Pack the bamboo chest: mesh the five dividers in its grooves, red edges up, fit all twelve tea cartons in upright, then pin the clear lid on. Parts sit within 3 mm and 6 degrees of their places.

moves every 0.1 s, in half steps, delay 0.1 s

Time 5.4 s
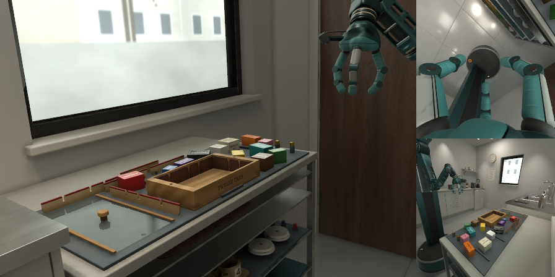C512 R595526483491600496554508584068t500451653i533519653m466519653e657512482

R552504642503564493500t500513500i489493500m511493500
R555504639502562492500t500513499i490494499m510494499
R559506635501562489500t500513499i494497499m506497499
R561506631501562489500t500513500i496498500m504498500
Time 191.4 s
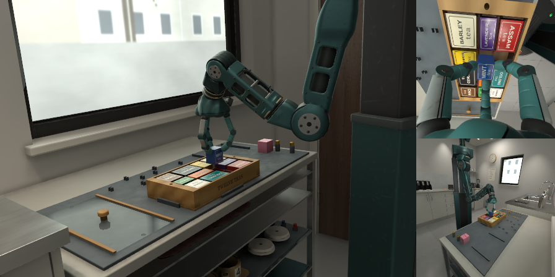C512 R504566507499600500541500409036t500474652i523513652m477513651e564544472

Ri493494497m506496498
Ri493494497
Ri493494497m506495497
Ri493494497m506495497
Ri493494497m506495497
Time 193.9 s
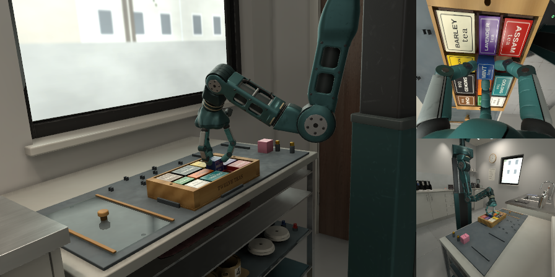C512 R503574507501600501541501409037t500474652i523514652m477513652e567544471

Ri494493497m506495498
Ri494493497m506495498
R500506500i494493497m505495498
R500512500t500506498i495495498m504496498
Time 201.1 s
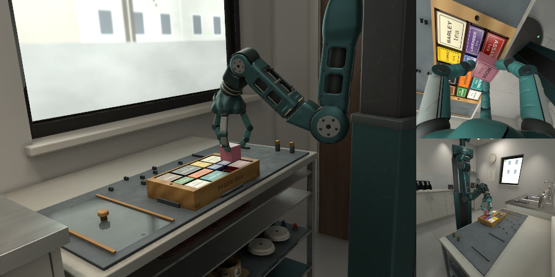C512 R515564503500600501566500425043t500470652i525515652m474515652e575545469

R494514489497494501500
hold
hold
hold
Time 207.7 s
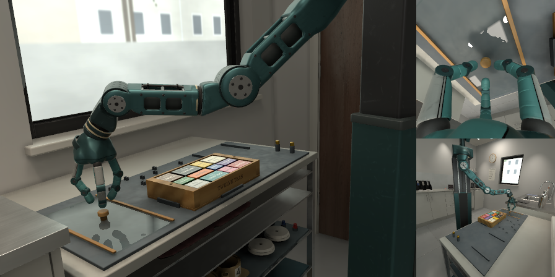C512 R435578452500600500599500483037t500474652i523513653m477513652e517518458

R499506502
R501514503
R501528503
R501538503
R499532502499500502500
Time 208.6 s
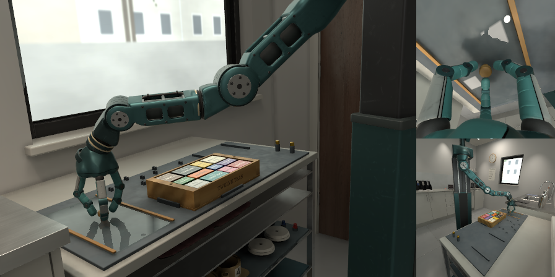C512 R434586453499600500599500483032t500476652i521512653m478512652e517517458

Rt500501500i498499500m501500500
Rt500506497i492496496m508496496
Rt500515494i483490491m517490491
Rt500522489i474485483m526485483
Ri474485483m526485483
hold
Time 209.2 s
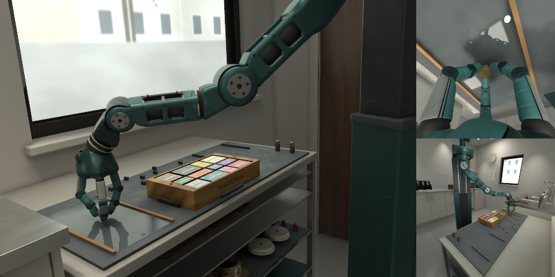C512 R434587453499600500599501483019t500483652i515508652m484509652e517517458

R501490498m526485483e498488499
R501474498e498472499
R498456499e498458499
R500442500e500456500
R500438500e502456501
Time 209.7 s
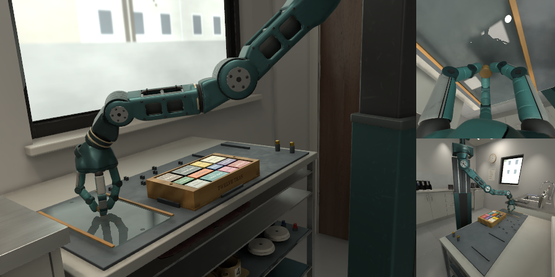C512 R434582452500600500599500483018t500483652i515508652m484509652e517513458

R502446501e500456500
R502452501e500456500
R500458500e498454499
R500468500e496454500
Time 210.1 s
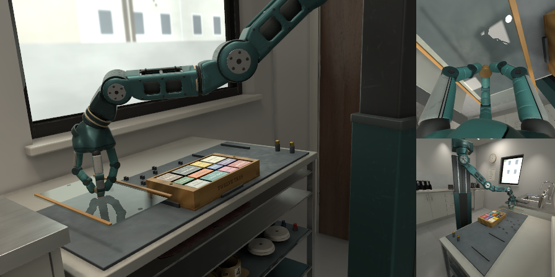C512 R434570452499600500599501483018t500483652i515508652m484509652e517503458

R500482500e496470500
hold
hold
hold
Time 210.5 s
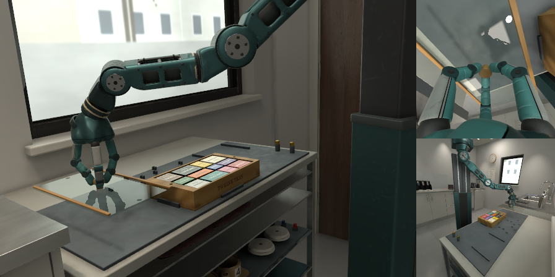C512 R434567452500600500599500483018t500483652i515508652m484509652e516497458

hold
R506496505500504500500
R517496512500510500500
R540498529500526500500
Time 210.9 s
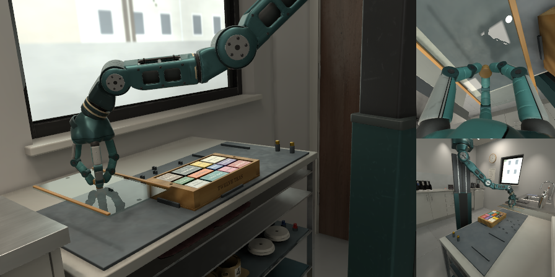C512 R435566453499600500598500482018t500483652i515508652m484509652e517497458

R561498545500544500500
R585500565500560500500
R599498576501570498500
R608500582501576498500
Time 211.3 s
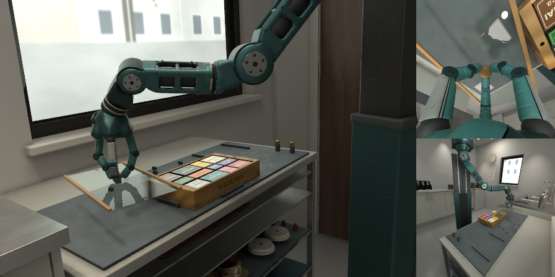C512 R446566462499600499589501454018t500483652i515508652m484509652e528508461

R606498581501578498500
R606500581499578497500
R606500581501578498500
R608500582501578498500
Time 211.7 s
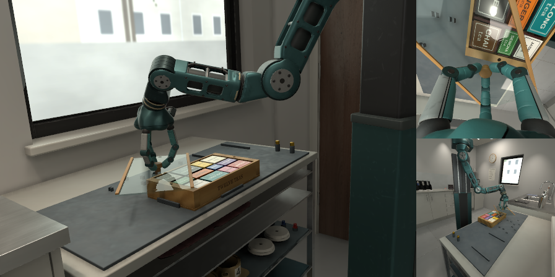C512 R469566479499600499551500414018t500483652i515508652m484509652e544517466

R604500580501576498500
R593508571499568497500m525484483
R575516556500554496500i475486484m525484483
R547520537502534496500m525484483
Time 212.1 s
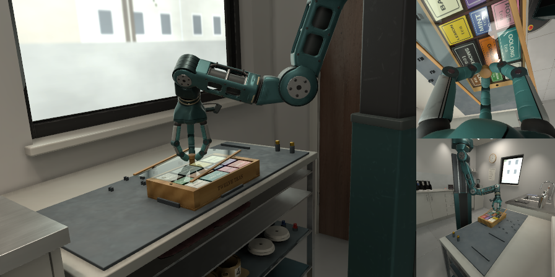C512 R490567495498600499500499400018t500483652i515508652m484509652e555522470

R522518519501518498500m525484483
R508512506m525484483
R504504502501502498500m525484483
Rm525484483
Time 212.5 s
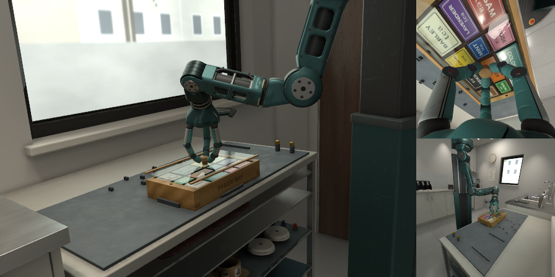C512 R497571501499600499482499402018t500483652i515508652m484509652e558522471

Rm525484483
Rm525484483
Rm525484483
Ri475486483m525484483
Rm525484483
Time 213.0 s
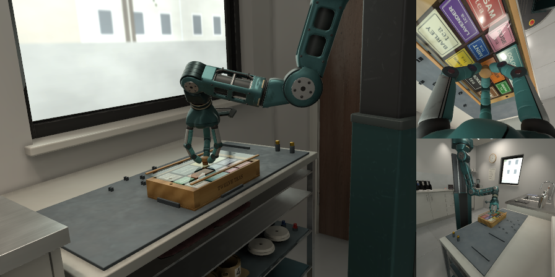C512 R497571501500600500482500402018t500483652i515508652m484509652e558522471

Rm525483483
Rm525483483
Rm525483483
R500500500500498500500m525483483
R501502498502498501500i475486483m525483483
R501504498i475486483m525483483
R500506500i475486483m525483483
R500508500i475486483m525483483
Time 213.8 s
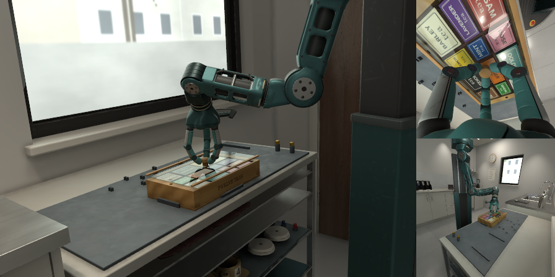C512 R497572500500600501483501401018t500483652i515508652m484509652e559522471

R500506500i475486483m525483483
R500504500i475486483m525483483
Rm525483483
Ri475486483m525483483
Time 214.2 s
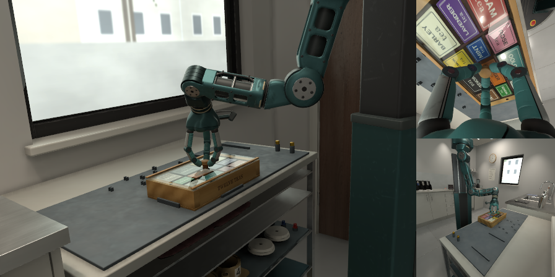C512 R497574501500600501483501401018t500483652i515508652m484509652e559522471

Ri475486484m525483483
R500500500t500516492i481489488m519487488
Rt500505498i493496497m507495497
R500498500t500499500i501500500m499500500
Rt500499500
R500498500t500498500i501501500m499501500
Rt500498499i501501499m499501499
Rt500495500i505503500m496502500
hold
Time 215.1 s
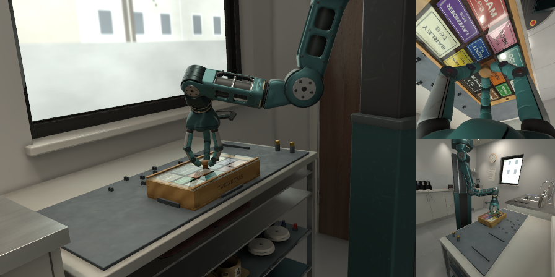C512 R497573501500600501483501401024t500480652i517510652m481511652e559522471

hold
Rt500498500
hold
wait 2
R500494500
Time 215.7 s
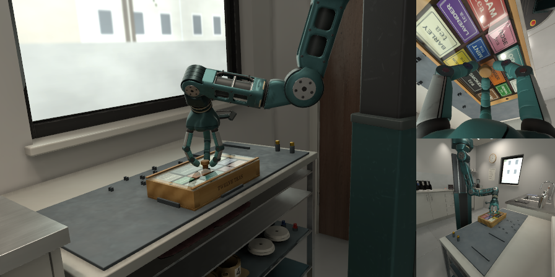C512 R497573500500600501483501401034t500475652i522513653m478513652e559522471

R502484501
R505472504
R513468515t500502500i497498500m502499500
R528478535i496498499m503498499
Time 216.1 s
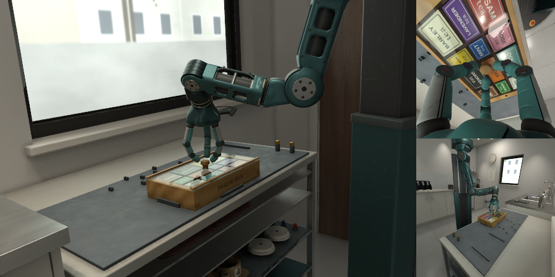C512 R497569501499600501483501401034t500475652i522513653m478513652e559522471

R545490556t500509497i488493495m512493495
R564498577500502500500t500501500i499499500m501500500
R575500591500504500500t500506498i492495497m508496497
R580500598t500498502i505503503m496502503
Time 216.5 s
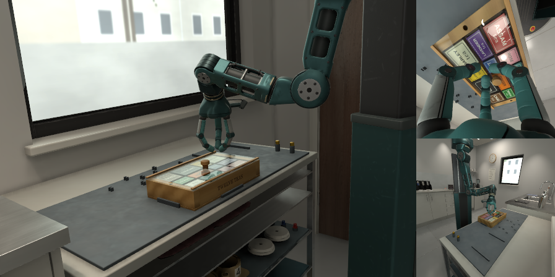C512 R508567514499600500482500402020t500480651i515509651m484509650e564523472

R582500599501502498500i504502502
R582500599501502498500
R581500601
R581500601502502501500t500499500
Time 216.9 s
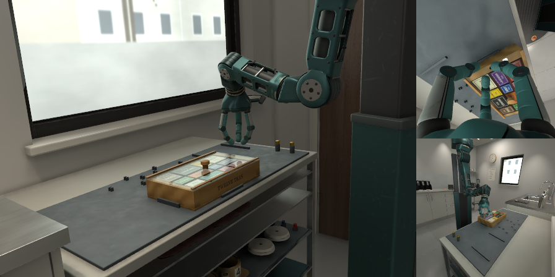C512 R525567535500600499481499402025t500479653i518510653m482510653e570524475

R581500601503504499500
R581500601503504499500
R581500601
R581500601501502498500
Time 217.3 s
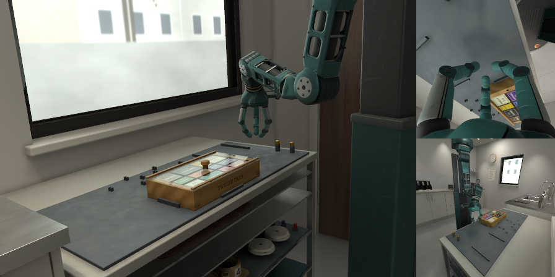C512 R543567557499600499478499402026t500478652i518511653m482511653e570523482

R580500600
R574500593503502499500
R566504581502504501500
R546518558
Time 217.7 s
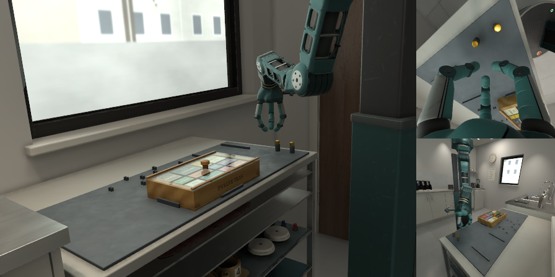C512 R559568577500600499477499403026t500478652i518511653m482511653e571520495

R526530534
R511530514
R502520505
R499510502
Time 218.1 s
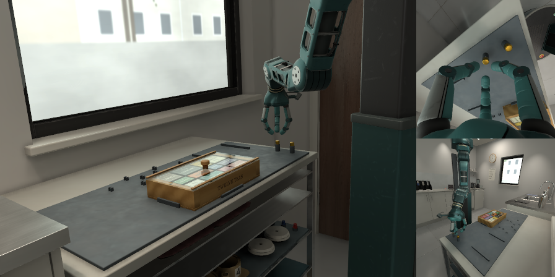C512 R565573584499600499476499403026t500478652i518511653m482511653e573517502

hold
hold
hold
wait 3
R503506499
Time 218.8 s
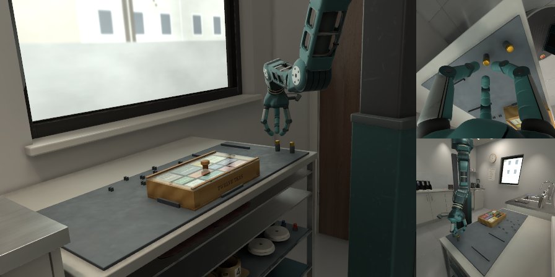C512 R565574584500600500476500403026t500478652i518511653m482511653e573517502

R503514499501500498500
R503528499
R501538498
R501532498
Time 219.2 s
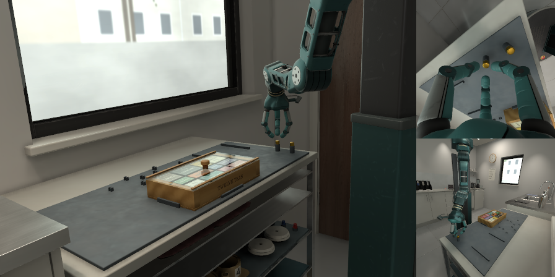C512 R565577584500600500476500403026t500478652i518511653m482511653e573517502

R500520500t500503500i497498500m503498500
R500510500t500505500i495497500m505497500
R500506500t500505500
Rt500505500i495497500m505497500
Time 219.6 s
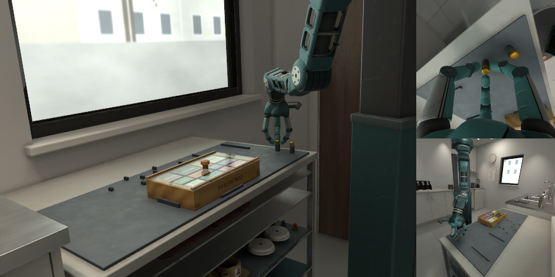C512 R565582583500600500476500403021t500481652i516509653m484509653e573517502

Rt500505500i495497500m505497500
Rt500505500i495497500m505497500
Rt500502499i496498498m504498498
Rt500508496i489493493m511494493
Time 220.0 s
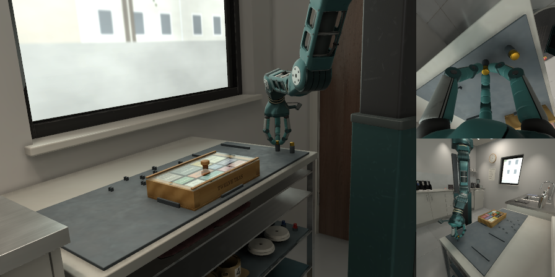C512 R565582583500600500476500403012t500485653i513507654m488507654e573517502

Rt500513493i482490488m518490488
Rt500515492i481489487m519489487
R500492500
R500482500
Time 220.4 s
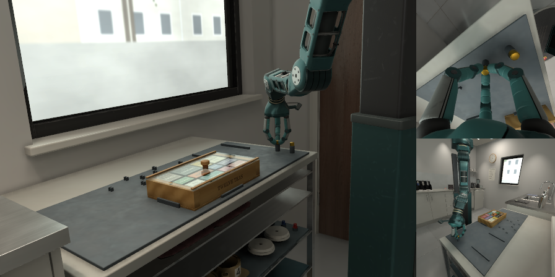C512 R565582583500600500476500403010t500486652i511506652m489506652e573517502

R500462500
R499442497
R491430487
R476434471
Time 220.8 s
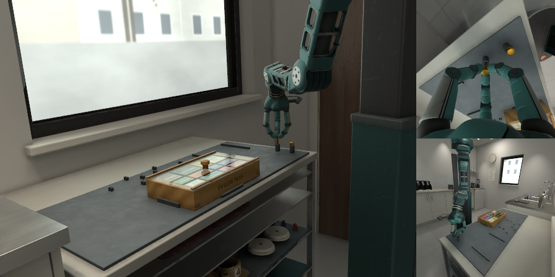C512 R565575583500600501476501403009t500486652i511506652m489506652e573518501

R454452446
R435474422
R421490404
R414498395
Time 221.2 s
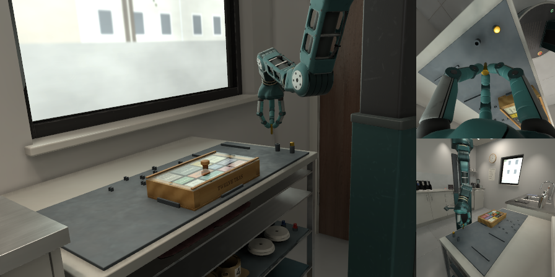C512 R556564573500600501476501403009t500486652i511506652m489506652e571520493

R413500392
R413502392
R412502394
R414502395
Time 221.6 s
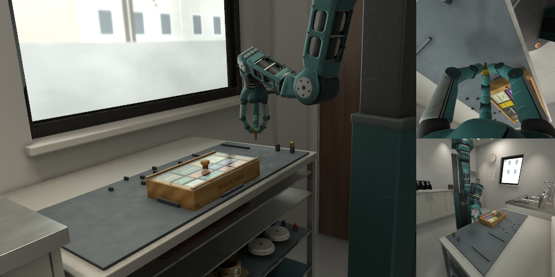C512 R538564550501600501476501403009t500486652i511506652m489506652e570523480

R423504408
R437510425
R458516452
R479518475
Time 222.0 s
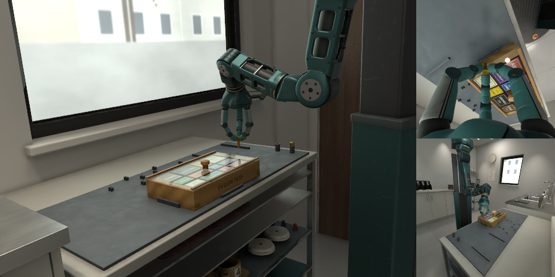C512 R522565531501600501476501403009t500486652i511506652m489506652e569524475

hold
R499504497
hold
hold
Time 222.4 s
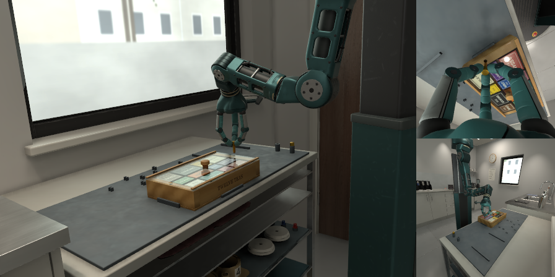C512 R520567527500600500476500403009t500486652i511506652m489506652e569524474

hold
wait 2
R499502502498500499500
R497504503
R497504503499502497500
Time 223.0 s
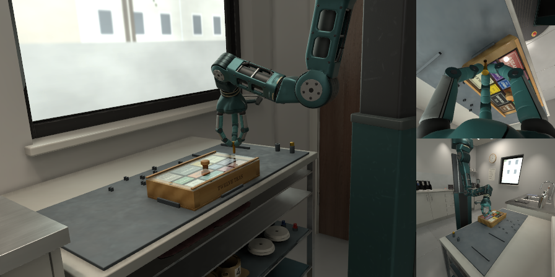C512 R519567528501600499476500403009t500486652i511506652m489506652e568524474

R499504502
R500506500
R500508500
R500508500t500515492m517489489
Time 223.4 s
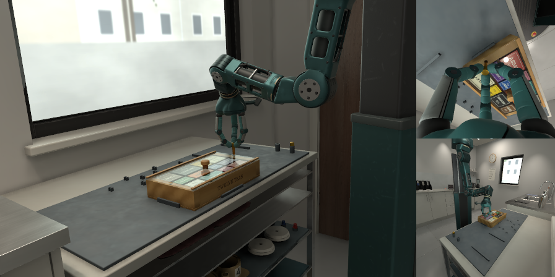C512 R519569528502600499475500403009t500486652i511506652m489506652e567524475

R500506500
R500506500
R500508500
R501508498
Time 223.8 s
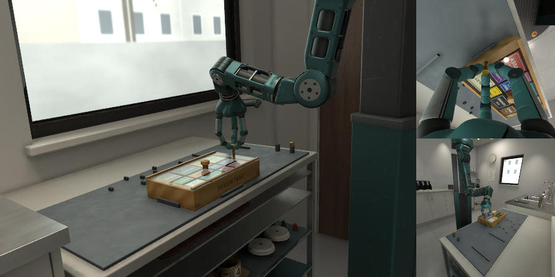C512 R519570528502600499475500403009t500486652i511506652m489506652e568524475

R501506498
R500504500
hold
hold
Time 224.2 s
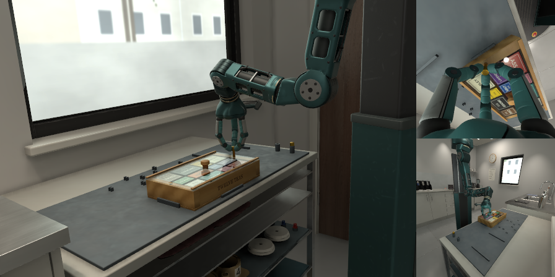C512 R519571528502600499475500403009t500486652i511506652m489506652e568524475

hold
R500504500i483489489m517489489
R500510500i483489489m517489489
R500514500i483489489m517489489
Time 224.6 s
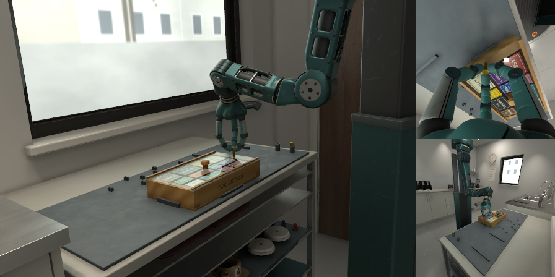C512 R519572528502600499475500403009t500486652i511506652m489506652e568524475

R500514500i483489489m517489489
R500514500i483489489m517489489
R500512500t500511494i487491492m513491492
Rt500504498i495497498m505497498
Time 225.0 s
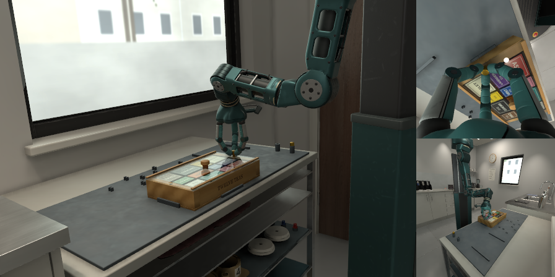C512 R519575528502600499475500403009t500486652i511506652m489506652e568524474

R499500502t500499500i501500500m499500500
Rt500499500m499501500
Rt500498500i501501500m498501500
R500500500t500498500i502501500m498501500
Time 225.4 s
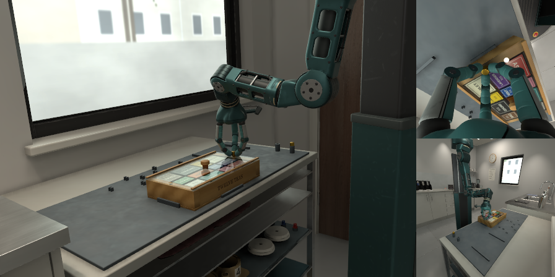C512 R519575528502600499475500403013t500484653i513507653m487507653e568524474

Rt500495500i505503500m495503500
Rt500496500i505503499m495503500
Rt500498500i503502500m496502500
R500496500t500498500i503501500m497502500
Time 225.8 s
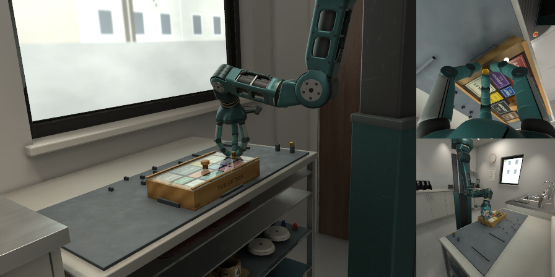C512 R519575528502600499475500403023t500480653i517510652m483510652e568524474

R500488500
R503476503
R507464508
R524464520
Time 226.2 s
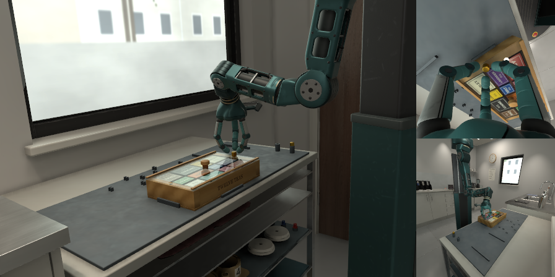C512 R520572528502600499475500403027t500478653i519511653m481511652e568524474

R549478538
R575492558
R593498575499500502500
R604500585
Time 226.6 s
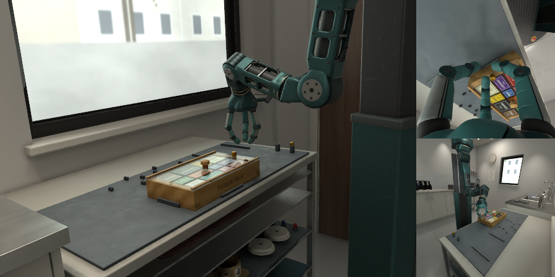C512 R531567538501600499475499403027t500478653i519511653m481511652e571524475

R609500585
R610500587
R610500587503498499500
R606500586
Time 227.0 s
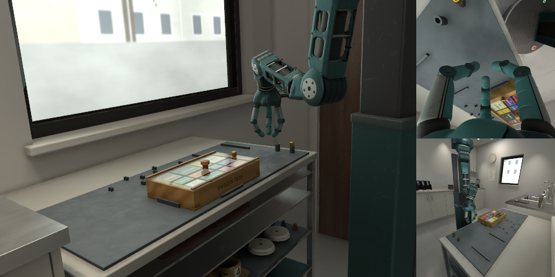C512 R554567556500600498475498403027t500478653i519511653m481511652e574524479

R600502581503500499500
R584508567
R558520546502500501500
R532528526
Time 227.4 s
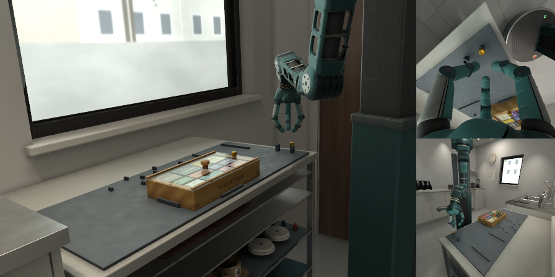C512 R574569572500600499476499403027t500478653i519511653m481511652e576522489

R513528510
R502520501
hold
hold
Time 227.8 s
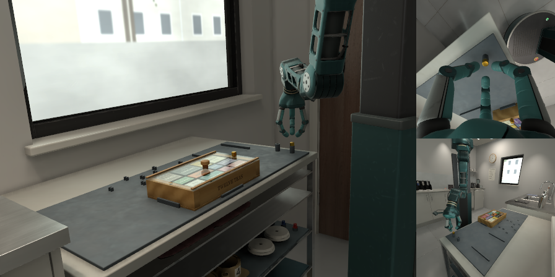C512 R577574574500600499476499403027t500478653i519511653m481511652e578521492

hold
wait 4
R499506502
R499514502
R499528502501500498500
